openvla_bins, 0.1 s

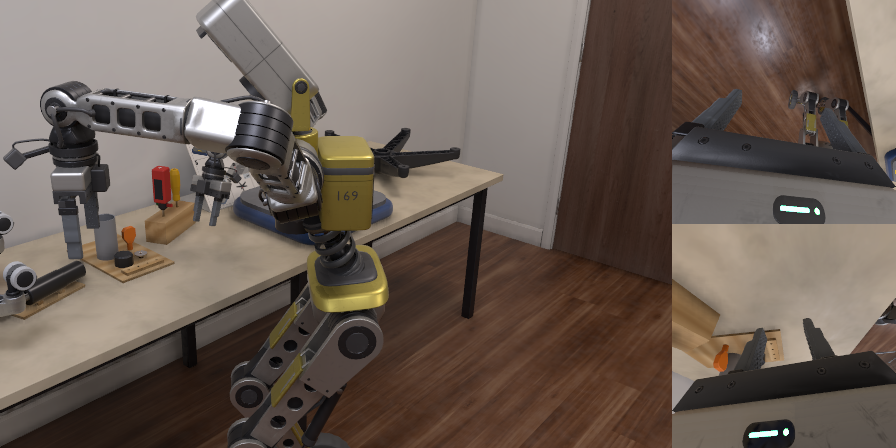R -380 -13 2018, -20 98 9, 84 22 -49, 52. L -397 18 1099, -3 93 38, -10 -38 92, 110. Base. Camera 1528, 2 -93 -38

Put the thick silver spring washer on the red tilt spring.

113 134 120 125 128 129 120 128 128 128 128 128 128 255 128 128 128
